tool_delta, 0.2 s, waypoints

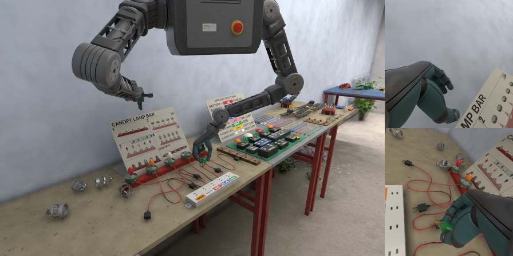R 42 491 973, 11 98 -18, -99 10 -4, 20, tips 15 28 124, 24 63 126, 6 62 125, -10 43 55. L -274 256 1162, -6 82 57, 10 57 -81, 42, tips 15 -18 124, 24 -75 125, 6 -75 126, -10 -40 66. Base. Camera 588, -1 32 95, 100 2 0

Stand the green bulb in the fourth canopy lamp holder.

R464518474510469490485t501512497i498491497m500496499r500500500 L500500500500500500501t500501500i500500500m500500500r500500499 B500500500
